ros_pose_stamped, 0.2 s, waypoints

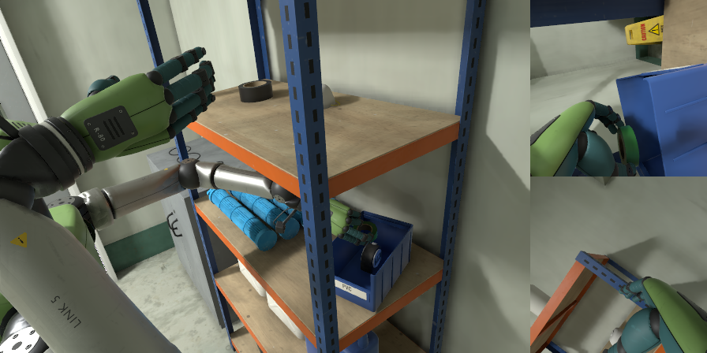R 322 -218 660, 43 89 14, 88 -45 12, 96, tips 15 -12 123, 21 106 124, 4 106 125, -13 107 122, -28 104 102. L 727 -58 159, 84 -6 -54, 9 100 3, 52, tips 15 -11 125, 24 -78 126, 7 -77 125, -10 -42 56, -22 -42 51. Camera 286 -677 717, 28 85 -44, 91 -38 -14
right_pose: {position: {x: 0.3217, y: -0.2183, z: 0.6604}, orientation: {x: -0.533, y: -0.378, z: -0.664, w: 0.362}}
right_gripper: {position: 0.0960}
right_thumb: {thumb_x: 0.0149, thumb_y: -0.0120, thumb_z: 0.1231}
right_index: {index_x: 0.0211, index_y: 0.1056, index_z: 0.1242}
right_middle: {middle_x: 0.0039, middle_y: 0.1063, middle_z: 0.1253}
right_ring: {ring_x: -0.0126, ring_y: 0.1067, ring_z: 0.1216}
right_little: {little_x: -0.0282, little_y: 0.1043, little_z: 0.1022}
left_pose: {position: {x: 0.7274, y: -0.0580, z: 0.1589}, orientation: {x: 0.046, y: 0.876, z: -0.008, w: 0.479}}
left_gripper: {position: 0.0520}
left_thumb: {thumb_x: 0.0150, thumb_y: -0.0107, thumb_z: 0.1247}
left_index: {index_x: 0.0238, index_y: -0.0782, index_z: 0.1256}
left_middle: {middle_x: 0.0067, middle_y: -0.0773, middle_z: 0.1253}
left_ring: {ring_x: -0.0104, ring_y: -0.0421, ring_z: 0.0563}
left_little: {little_x: -0.0219, little_y: -0.0417, little_z: 0.0511}

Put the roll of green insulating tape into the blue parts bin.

right_pose: {position: {x: 0.3217, y: -0.2181, z: 0.6604}, orientation: {x: -0.533, y: -0.378, z: -0.664, w: 0.362}}
left_pose: {position: {x: 0.7008, y: -0.0812, z: 0.1577}, orientation: {x: 0.063, y: 0.897, z: -0.006, w: 0.438}}
left_gripper: {position: 0.0367}
left_thumb: {thumb_x: 0.0158, thumb_y: -0.0209, thumb_z: 0.1243}
left_index: {index_x: 0.0238, index_y: -0.0730, index_z: 0.1253}
left_middle: {middle_x: 0.0066, middle_y: -0.0715, middle_z: 0.1234}
left_ring: {ring_x: -0.0106, ring_y: -0.0419, ring_z: 0.0564}
left_little: {little_x: -0.0215, little_y: -0.0417, little_z: 0.0510}
